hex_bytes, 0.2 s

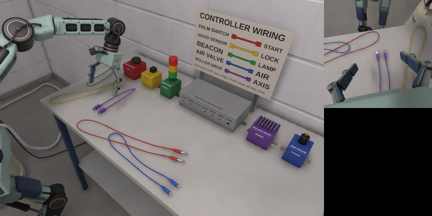R -270 635 876, -28 91 -31, -82 -6 57, 138. Base. Camera 755, 0 65 76, 100 0 0

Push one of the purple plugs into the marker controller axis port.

7D17E486082E8338D9000800800800
